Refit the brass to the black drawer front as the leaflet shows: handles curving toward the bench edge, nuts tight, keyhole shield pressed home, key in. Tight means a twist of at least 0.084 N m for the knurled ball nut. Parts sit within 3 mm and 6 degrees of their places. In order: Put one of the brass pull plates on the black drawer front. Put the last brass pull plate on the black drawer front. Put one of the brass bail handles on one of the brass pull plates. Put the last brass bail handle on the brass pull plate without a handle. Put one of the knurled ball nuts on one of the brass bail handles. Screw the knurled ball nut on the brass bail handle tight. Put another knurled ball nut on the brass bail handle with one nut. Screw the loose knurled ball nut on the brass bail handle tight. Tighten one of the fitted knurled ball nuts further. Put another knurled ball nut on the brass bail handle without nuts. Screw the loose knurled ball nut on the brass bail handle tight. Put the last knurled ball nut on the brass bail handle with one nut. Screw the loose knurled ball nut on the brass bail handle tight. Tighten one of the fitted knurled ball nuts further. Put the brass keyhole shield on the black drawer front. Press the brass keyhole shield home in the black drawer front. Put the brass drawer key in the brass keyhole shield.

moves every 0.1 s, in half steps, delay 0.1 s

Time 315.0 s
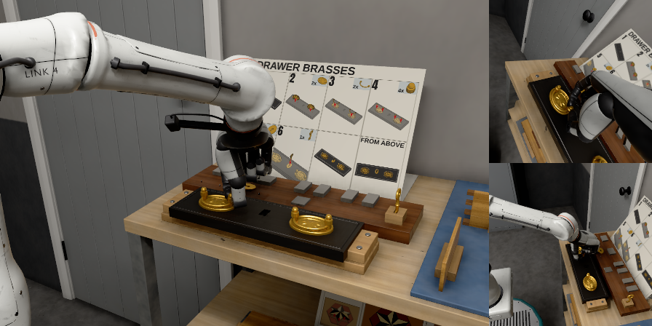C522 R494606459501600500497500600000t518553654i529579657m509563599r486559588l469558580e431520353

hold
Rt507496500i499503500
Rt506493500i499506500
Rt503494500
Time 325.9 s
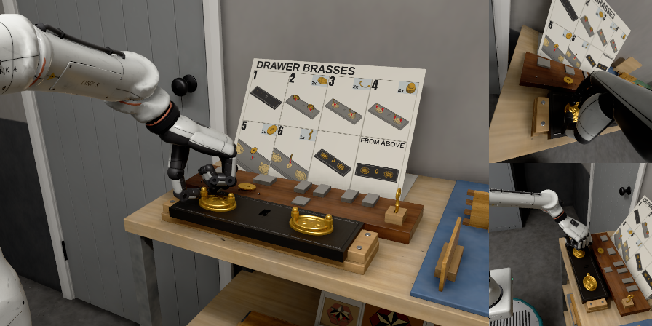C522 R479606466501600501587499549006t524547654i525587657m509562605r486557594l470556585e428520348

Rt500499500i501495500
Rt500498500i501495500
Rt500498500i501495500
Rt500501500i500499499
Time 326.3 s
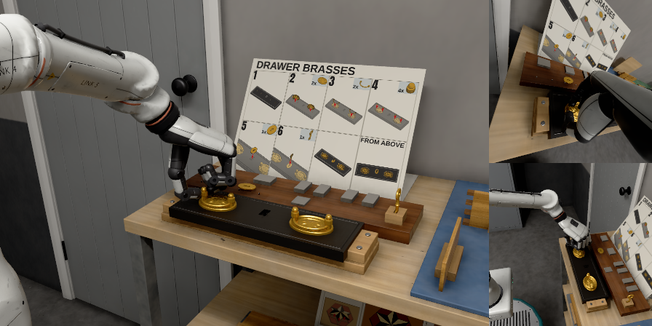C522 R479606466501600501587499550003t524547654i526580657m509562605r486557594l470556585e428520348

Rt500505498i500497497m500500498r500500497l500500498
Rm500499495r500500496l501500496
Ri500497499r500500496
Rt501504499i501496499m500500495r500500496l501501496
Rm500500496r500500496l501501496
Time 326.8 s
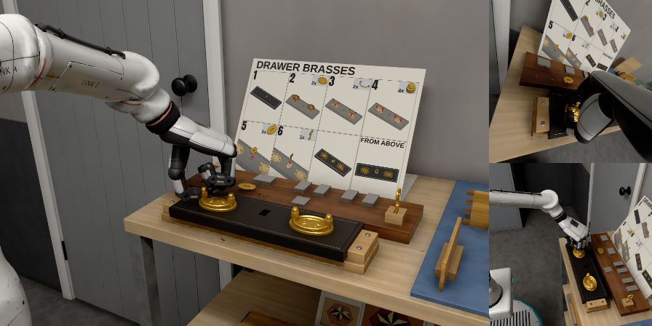C522 R479606466501600501587499549000t524549654i526580656m509561600r486557590l470556581e429520348

Rt501504499i501495498m500500496r500501496
Rm500500496r500501496l500501497
Rt501505499m500500496r500501496l500501497
Rm500500496r500501496l500501497
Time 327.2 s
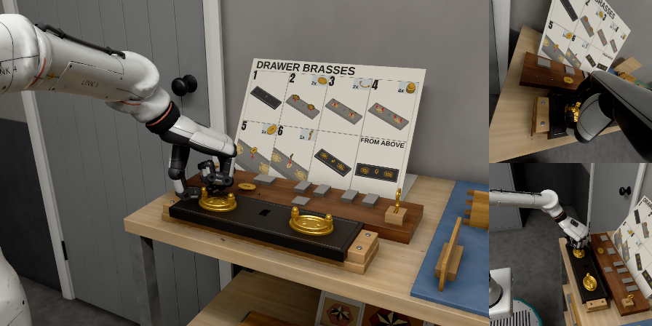C522 R479606466501600501587499550000t524549654i526580656m509562595r486557585l470557576e429520348

Ri501495498m500501496r500501497l500501497
Rr499502498
Rm500502498r499502498l500501499
hold
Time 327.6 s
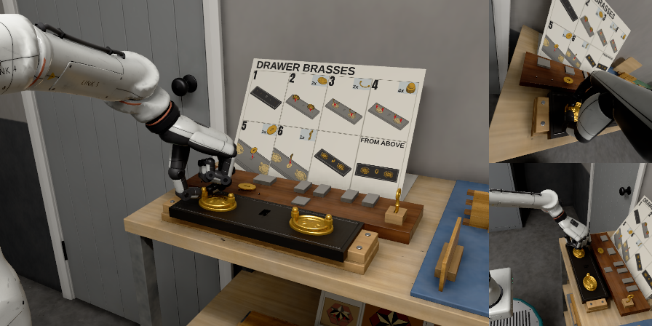C522 R479606466501600501587499550001t524550654i526580657m509564589r486560580l469559573e428520347

Rr500502499
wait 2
Rt501504498i501496498m500500502r500499502l500500501
Rt500496500i501504500m500500503r500498503l500499502
Rt498495500i501505500m500499504r500499503l501499503
Rt494497500i505503500m500499503r500499503l501499503
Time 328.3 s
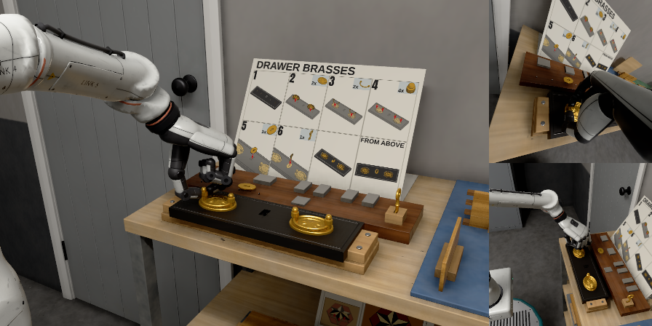C522 R479606466501600501587499550005t524546654i527583657m509564592r486559583l469558575e429520347

Rt490502500i509498500m500500503r500500503
Rt489506500i511495500m500500503l500500502
Rt492507500i506494500r500500502
Rt498509499i500493499m500500502l501500502
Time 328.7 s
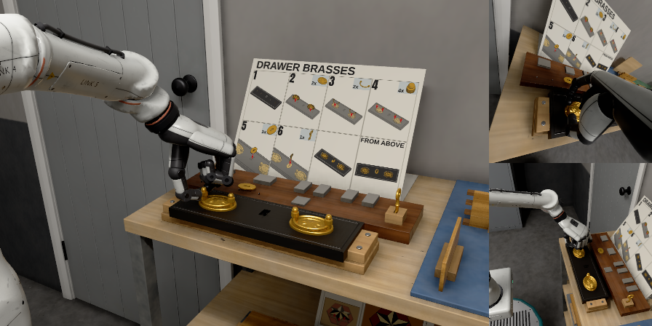C522 R479606466501600501587499550001t512549655i539579657m509563596r486559586l469558577e428520347

Rt505511498i495491497r500499502
Rt508511497i493490495m500500501
Rt508506499i495493497m500500501
Rt509506498
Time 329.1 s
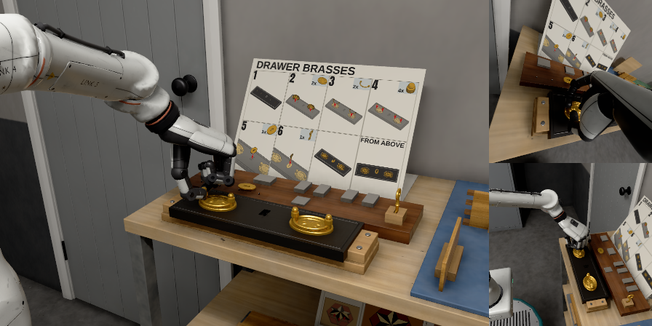C522 R479606466501600501587499550000t513555654i535575656m509563598r486558588l470558579e428520347

Ri496494496l500500501
Rt510506496r500500501
Rt511506496i495494495m500500501
Rt512507496
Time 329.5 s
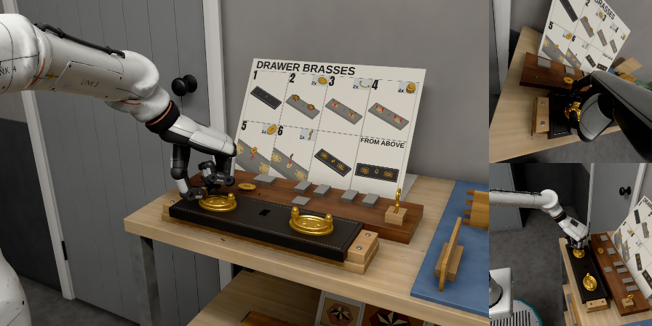C522 R479606466501600501587499550000t516553654i532577657m509563598r486558588l469558580e428520347

Rt512508496i496493495
hold
Rt511509496
Rt506498500i498502500
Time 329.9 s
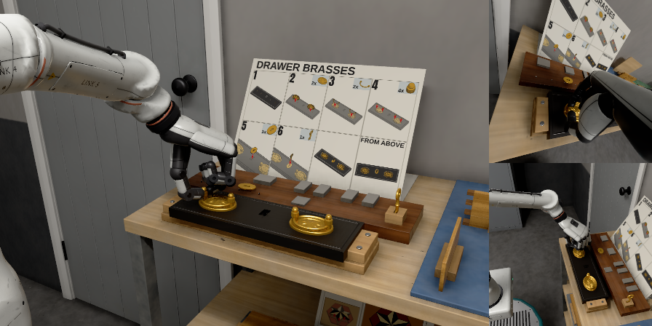C522 R480606466501600501587499550000t521551654i527579657m509563599r486558589l469558580e428520347

Rt505494500i498505500
Ri499505500
Rt499496501i503503500
Rt491501500i509499500
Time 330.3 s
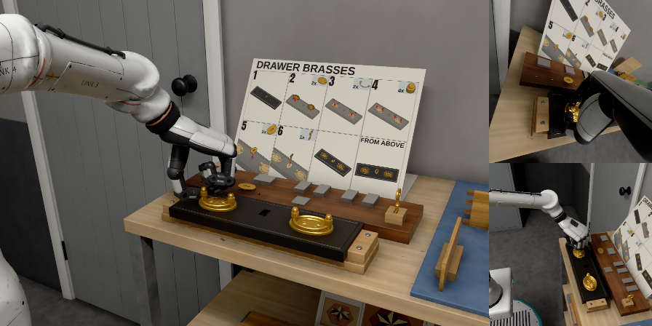C522 R479606466501600501587499550007t525545654i526584657m509563599r486558589l469558580e428520347

Rt487505500i512496500
Rt489506500i509494500
Rt495508499i503494499
Rt503511498i497492498
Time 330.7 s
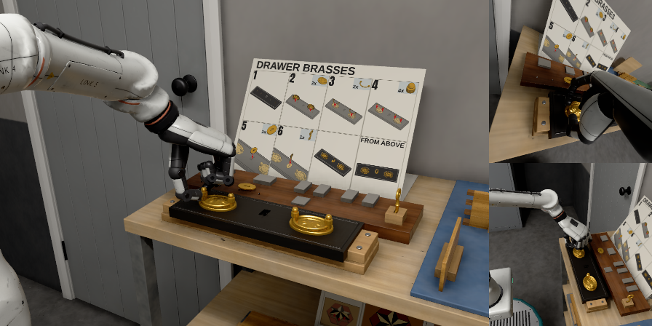C522 R479606466501600501587499550000t511550655i539578657m509563599r486558589l469558580e428520347

Rt508512497i494490496
Rt509507498
Ri495493496
Rt508506498
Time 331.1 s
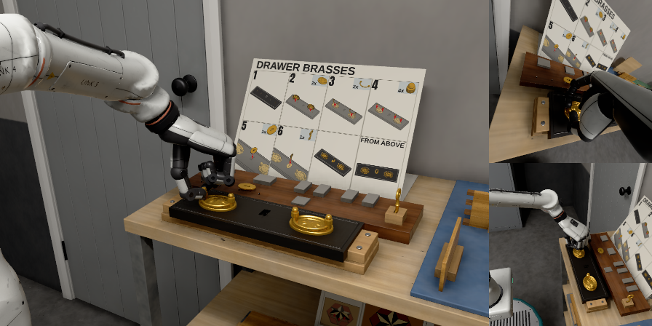C522 R479606466501600501587499550000t515554654i535575657m509563599r486558589l469558580e428520347

Rt508507497i495493495
Rt510507496i496494495
Rt510507496i495493495
Rt511508496i496493495
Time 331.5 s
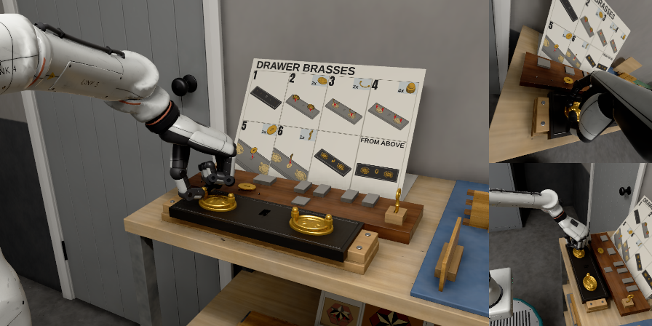C522 R479606466501600501587499550000t518552654i531577657m509563599r486558589l469558580e429520347

Ri497492496
Rt510509496
Rt507498500i498501500
Rt506496500i499504500
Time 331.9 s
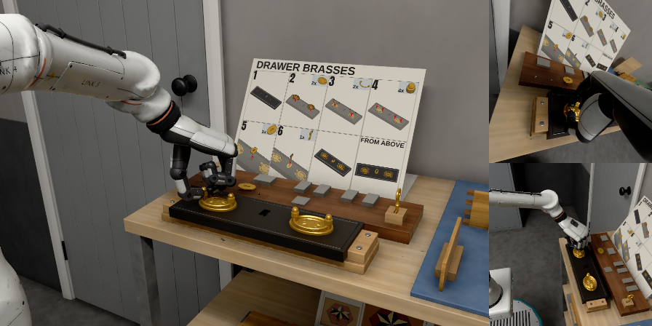C522 R480606466501600501587499550000t521551654i526579657m509563599r486558589l469558580e428520347

Rt505494500i499505499
Rt500496500i501504499
Rt493499500i506501500
Rt488503500i511497500
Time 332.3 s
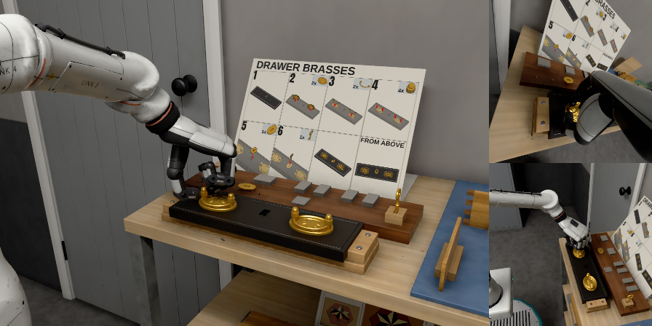C522 R479606466501600501587499550007t523545654i528584656m509563599r486558589l469558580e428520348

Rt487506500i511494500
Rt493507500i506494500
Rt500510499i500493499
Rt507511498i495490497
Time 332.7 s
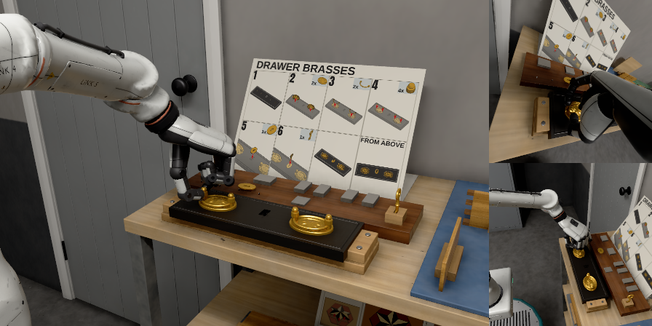C522 R479606466501600501587499550000t512553654i538577656m509563599r486558589l469558580e428520347

Rt508511497i493490495
Rt508506498i495493496
Rt509506498
Ri496494496
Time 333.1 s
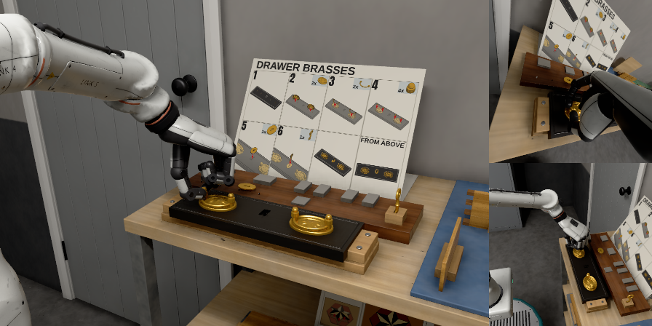C522 R479606466501600501587499550000t514554654i535575656m509563599r486558589l469558580e428520347

Rt509506497i495494496
Rt510507496
Rt510507496i496493495
Rt510508496
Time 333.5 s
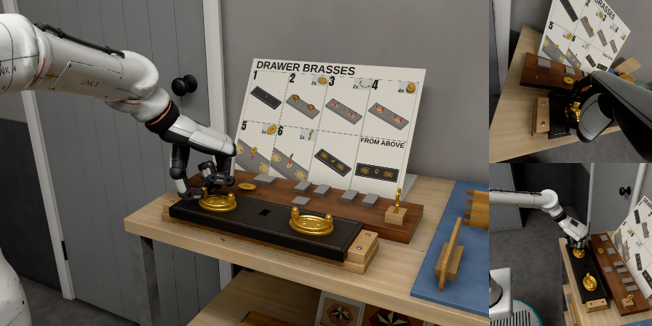C522 R479606466501600501587499550000t518552654i531577657m509563599r486558589l469558580e429520347

Rt509509496i497492495
hold
Rt504497500i498503500
Rt504494500i500505500
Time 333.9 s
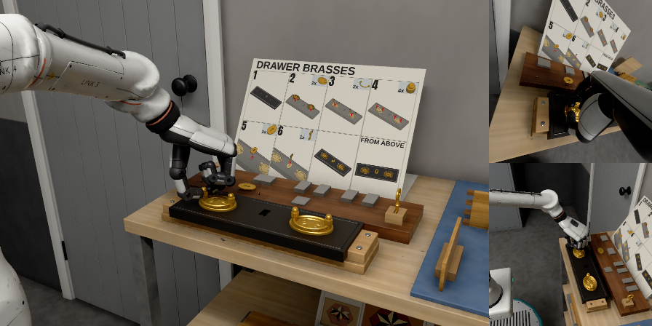C522 R479606466501600501587499550000t520550654i527579657m509563599r486558589l469558580e428520347

Rt503495500i501505500
Rt496498501i504502500
Rt491502500i508498500
Rt489505500i510495500
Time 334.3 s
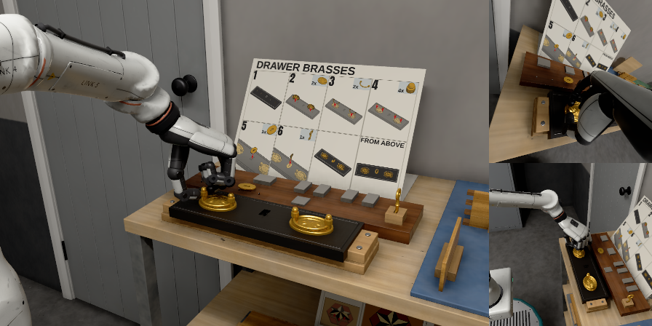C522 R479606466501600501587499550006t518546655i532583657m509563599r486558589l469558580e429520347

Rt492507500i507494500
Rt497509499i501494499
Rt504512497i496492497
Rt507515496i493490496
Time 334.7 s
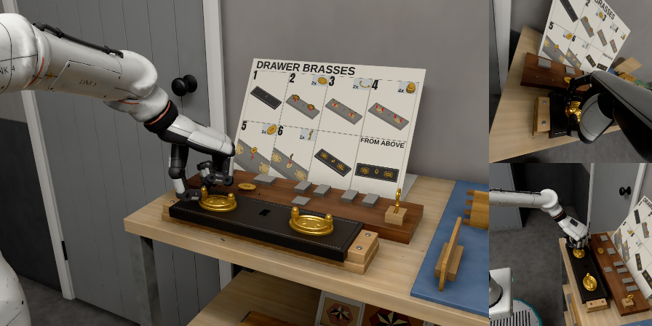C522 R478606466501600501587499549000t513549656i537575656m509563599r486558589l469558580e428520347

Rt509512496
hold
Ri498494496
Ri497494496
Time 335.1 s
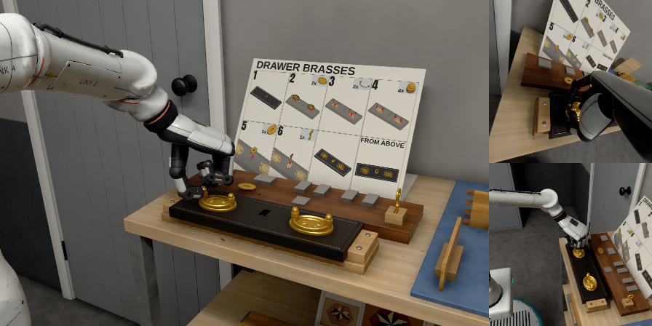C522 R478606467501600501587499550000t516553655i535574657m509563599r486558589l469558580e428520347

Rt507507497
hold
Ri497494496
hold
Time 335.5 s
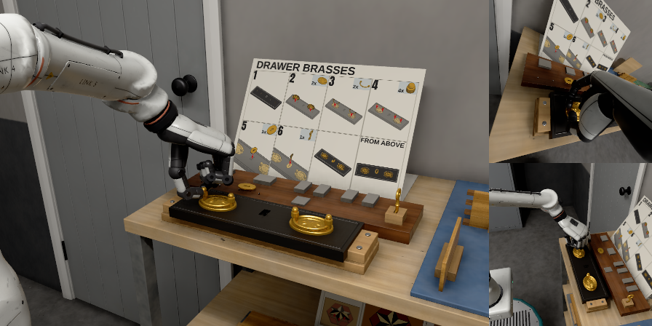C522 R478606467501600501587499550000t517553655i534574657m509563599r486558589l469558580e428520347

Rt507508497
Rt500499500i500503500
Rt499497500i502505500
Rt498496500i503506500
Rt497498500i503503500
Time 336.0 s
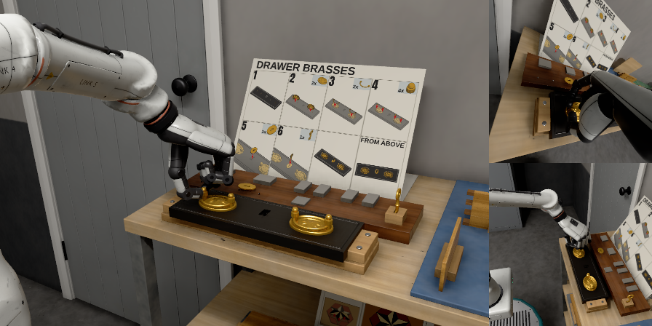C522 R479606466501600501587499550000t516551655i535579657m509563599r486558589l469558580e429520347

Rt496500500i503500500
Rt496501500i503498500
Rt496502500i502498500
Rt499503500i500497499
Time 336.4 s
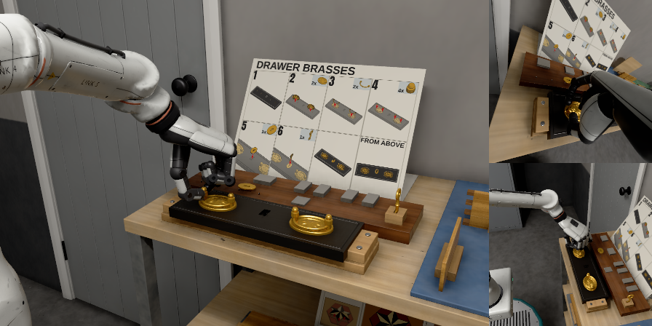C522 R479606466501600501587499549000t512551654i539579657m509563599r486558589l469558580e429520347

Rt503506499i496493498
Rt507510498i493490496
Rt508510498i494490496
Rt509506499i496493497
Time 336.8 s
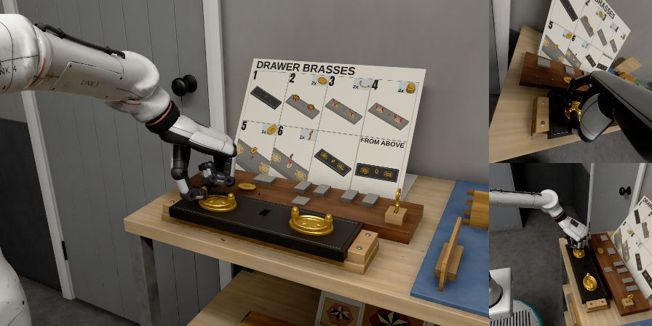C522 R479606466501600501587499549000t513555654i536575656m509563599r486558589l469558580e429520347

hold
hold
Ri496493496
hold
Rt508507497
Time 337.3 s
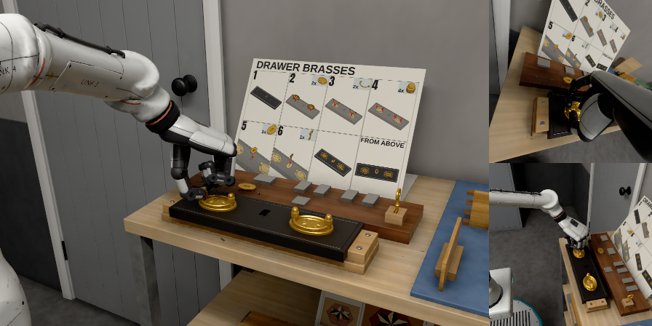C522 R479606466501600501587499550000t515554655i535575657m509563599r486558589l469558580e428520347

Ri496493495
hold
Rt508507497
Rt500498500i502502500
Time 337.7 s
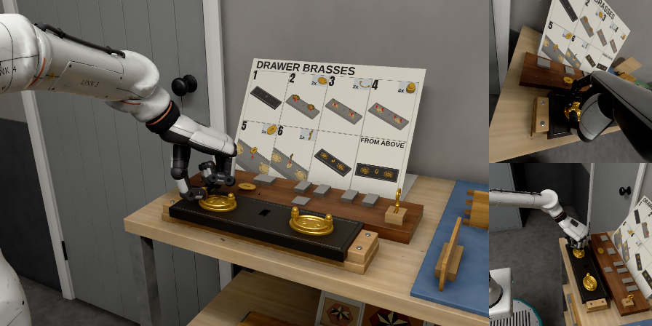C522 R479606466501600501587499550000t515554654i534576657m509563599r486558589l469558580e428520347

Rt498496500i504504500
hold
Rt498498501
Rt497500501i502499500
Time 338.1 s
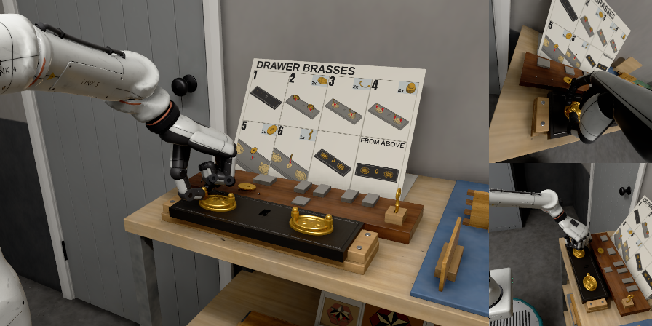C522 R479606466501600501587499550000t513551654i537580657m509563599r486558589l469558580e428520347

hold
Rt498501501i501498500
Rt502504500i498495499
Rt506508499i495491497
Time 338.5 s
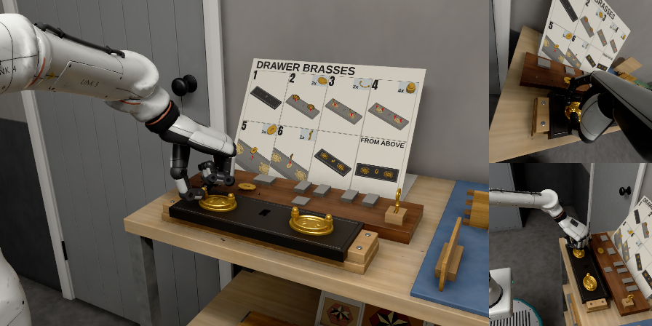C522 R479606466501600501587499550000t512553654i539577657m509563599r486558589l469558580e428520348

Rt508510497i493489495
Rt508507498i495493496
hold
Ri496494496
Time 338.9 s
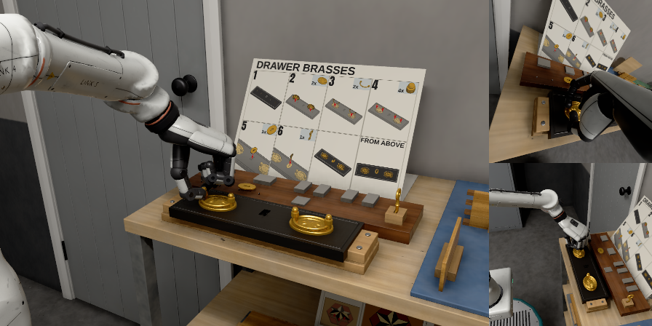C522 R479606466501600501587499550000t514554654i536574656m509563599r486558589l469558580e428520347

hold
hold
Ri497493496
Rt507507498
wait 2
Rt505508497
Rt501502499i500498498
Rt497497500i503503500
Rt497496500i503504500
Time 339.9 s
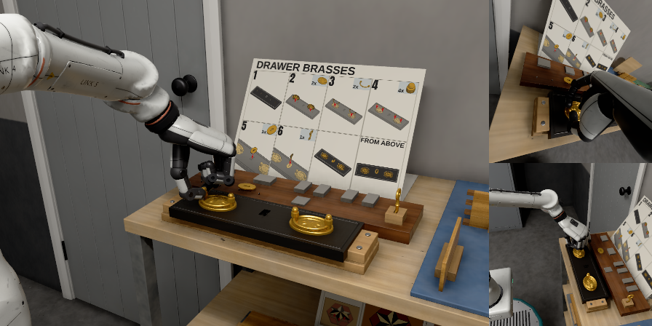C522 R479606466501600501587499550000t514554654i536575656m509563599r486558589l469558580e428520347

Rt501495500i499506500
Rt506493501i494506500
Rt510493501i491505500
Rt501500500i499500500
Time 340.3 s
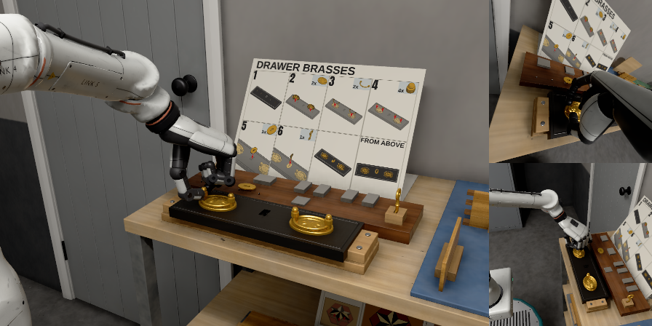C522 R479606466501600501587499549004t517548654i533583657m509563599r486558589l469558580e429520348

Rt500501500i500501500m500499502r500500501
Rt505500500i495503500m499499506r500500503l500499502
Rt505500500i493504500m499499506
Rt505499500r499500503l500500502
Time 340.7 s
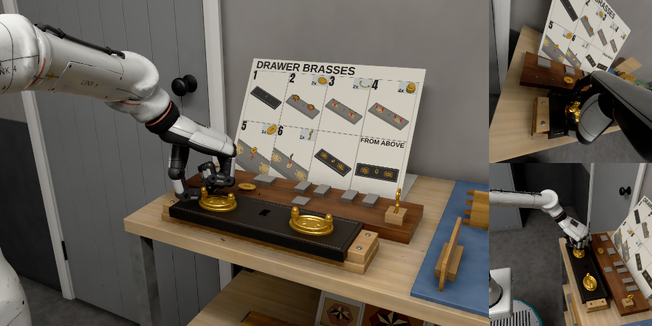C522 R479606466501600501587499549006t522547654i528586657m509562603r486558591l469557581e429520348

Rt501499500i498502500l500500502
Rr500499502
Rl501499501
Rl501499501
hold
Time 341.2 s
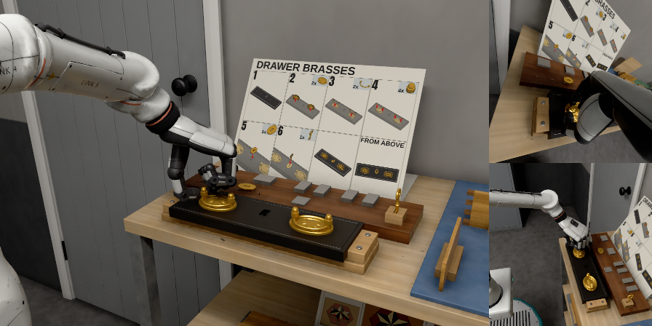C522 R479606466501600501587499550008t524545654i525588657m509562605r486557594l470556584e429520348

hold
R501480499
R503464500500502500500t500497500i499503500
R507466507500512500500t500492500i499508500
R512480513500522500500t499488501i498512500
R519490521500528500500
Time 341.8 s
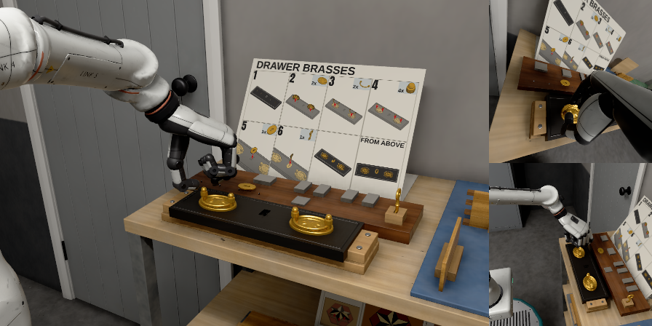C522 R480600467501600501590499544017t524540654i524594657m509562605r486557594l470556584e429520350

R523496522500532500500
R523500522500534500500t500499500
R522500524499534499500
R523500525499534499500
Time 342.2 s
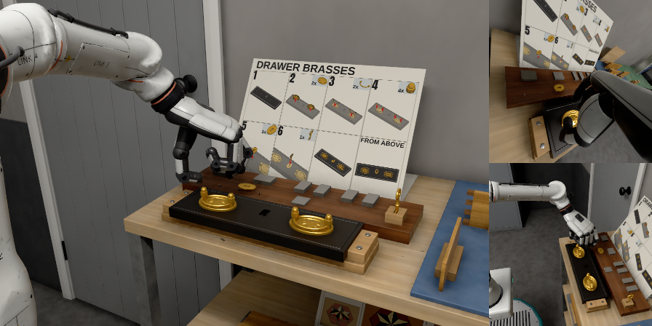C522 R485599472500600501598499521027t523533655i523601657m508562605r486557594l470556584e432520362

R523500525500534500500
R522500524500534500500
R523500522500536500500
R523500522500534500500
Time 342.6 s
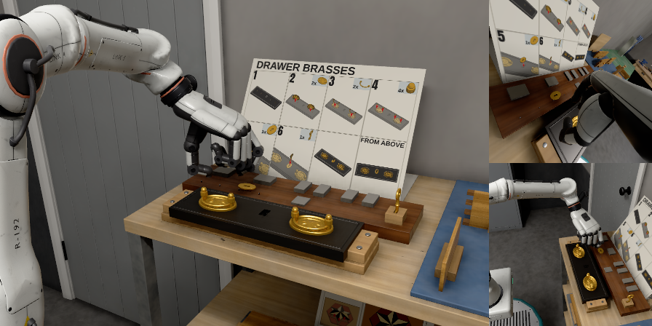C522 R490599478500600501600500494027t523533655i523601657m508562605r486557594l470556584e435524376

R525500524500534500500
R522498524499534499500
R522500524497532500500
R520506519499530501500
